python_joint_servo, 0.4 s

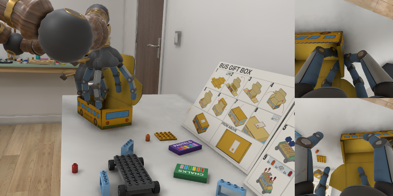R joints 51 65 -91 117 58 -97 20, 633 -190 129, 17 -3 -99, 73 67 10, 169, tips 0 -97 181, 92 0 183, 0 92 183, -92 0 183. L joints 34 53 -87 104 44 -94 19, 666 39 45, 21 -3 -98, -69 70 -17, 13, tips 0 11 174, 26 1 173, 1 -22 173, -10 0 174. Torso joints 322. Base. Camera 191 -1130 371, 53 82 -23, 84 -53 6
right.servo_j([0.894, 1.139, -1.584, 2.044, 1.006, -1.701, 0.351])
right.gripper.move(0.169)
right.move_thumb(0.000, -0.097, 0.181)
right.move_index(0.092, 0.000, 0.183)
right.move_middle(0.000, 0.092, 0.183)
right.move_ring(-0.092, 0.000, 0.183)
left.servo_j([0.594, 0.921, -1.514, 1.809, 0.763, -1.634, 0.328])
left.gripper.move(0.013)
left.move_thumb(0.000, 0.011, 0.174)
left.move_index(0.026, 0.001, 0.173)
left.move_middle(0.001, -0.022, 0.173)
left.move_ring(-0.010, 0.000, 0.174)
torso.move(0.322)
base.move(0.000, 0.000, 0.000)

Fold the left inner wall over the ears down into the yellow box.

right.servo_j([1.066, 1.066, -1.590, 2.231, 0.937, -1.600, 0.411])
right.gripper.move(0.188)
right.move_thumb(0.000, -0.105, 0.179)
right.move_index(0.103, 0.000, 0.179)
right.move_middle(0.000, 0.103, 0.179)
right.move_ring(-0.103, 0.000, 0.179)
left.servo_j([0.594, 0.920, -1.515, 1.807, 0.762, -1.631, 0.327])
left.gripper.move(0.000)
left.move_thumb(0.000, 0.000, 0.166)
left.move_index(0.021, 0.002, 0.171)
left.move_middle(-0.009, -0.008, 0.165)
left.move_ring(0.011, -0.001, 0.159)
